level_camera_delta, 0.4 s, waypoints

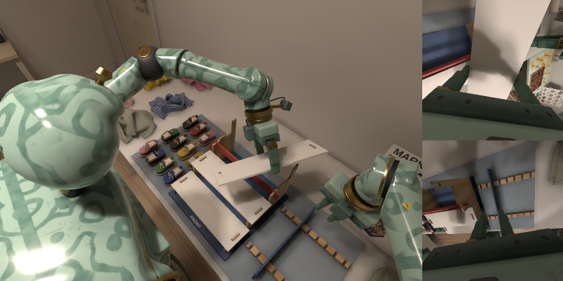R 277 552 236, -13 98 15, 64 20 -74, 26. L 145 516 368, 23 87 -45, 17 -49 -86, 93. Base. Camera 799, -2 76 65, 100 2 0

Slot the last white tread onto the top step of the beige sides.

R511535478483499485500 L484518536527551498490 B500500500
